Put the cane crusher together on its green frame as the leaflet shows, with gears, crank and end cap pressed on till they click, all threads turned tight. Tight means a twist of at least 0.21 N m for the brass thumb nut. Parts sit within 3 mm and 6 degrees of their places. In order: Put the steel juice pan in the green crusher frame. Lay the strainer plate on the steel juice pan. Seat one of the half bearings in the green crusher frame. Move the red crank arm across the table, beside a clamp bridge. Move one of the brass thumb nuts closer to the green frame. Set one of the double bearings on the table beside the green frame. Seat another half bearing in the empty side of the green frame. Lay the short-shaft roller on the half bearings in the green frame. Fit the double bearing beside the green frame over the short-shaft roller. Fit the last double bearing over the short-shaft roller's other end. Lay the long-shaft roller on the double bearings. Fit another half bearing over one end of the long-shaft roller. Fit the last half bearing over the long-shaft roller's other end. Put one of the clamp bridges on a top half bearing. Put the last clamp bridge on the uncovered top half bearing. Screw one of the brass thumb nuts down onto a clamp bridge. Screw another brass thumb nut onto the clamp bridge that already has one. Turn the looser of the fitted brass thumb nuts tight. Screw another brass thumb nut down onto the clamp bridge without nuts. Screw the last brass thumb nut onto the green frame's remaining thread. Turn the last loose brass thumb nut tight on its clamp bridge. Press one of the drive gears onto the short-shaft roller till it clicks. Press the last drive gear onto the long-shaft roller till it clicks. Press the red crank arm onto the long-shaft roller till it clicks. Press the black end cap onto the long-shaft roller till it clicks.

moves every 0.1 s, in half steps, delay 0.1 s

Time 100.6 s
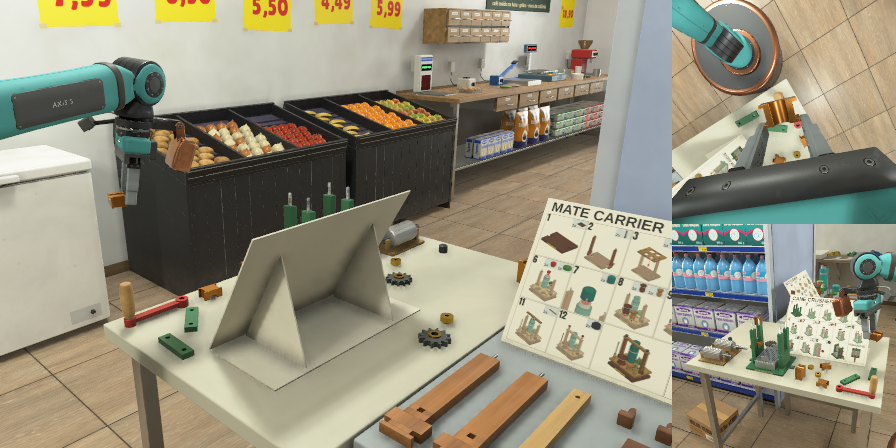C518 R394581528484598491453500588045

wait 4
R501498498
hold
hold
B500501499
R499498497 B500504495
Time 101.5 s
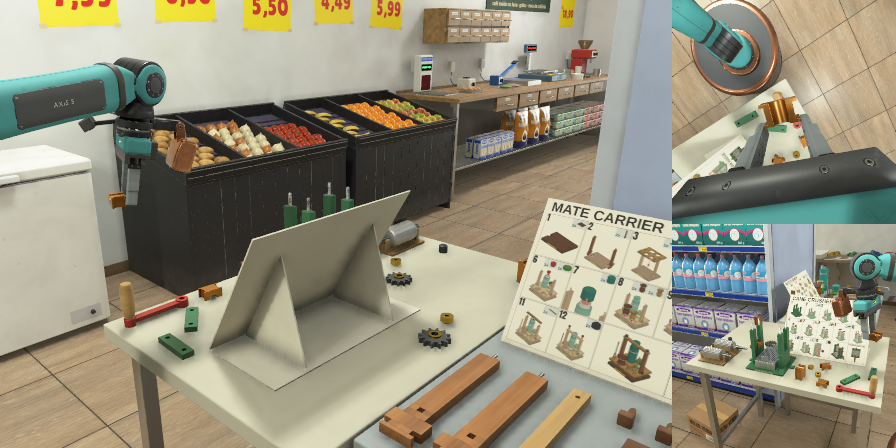C518 R395581529484598492453500588045

B501508489
B502512483
R498498499 B503517477
B504521471
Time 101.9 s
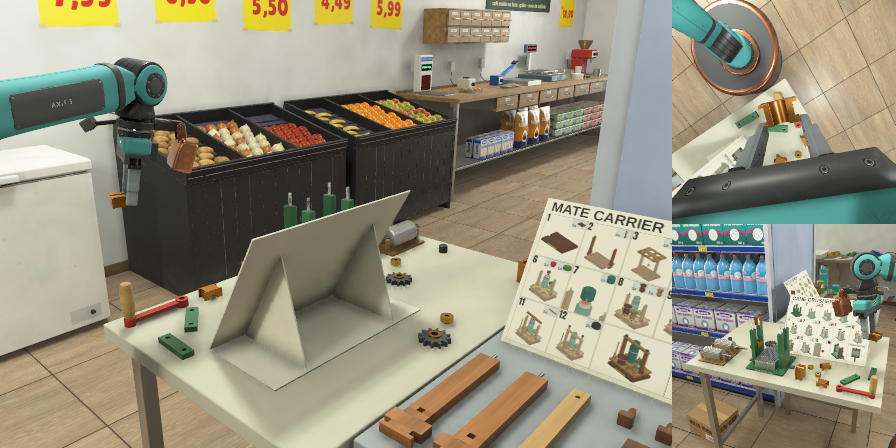C518 R395581528484598492456500590045

B505526465
B505529459
B506533453
B507537448
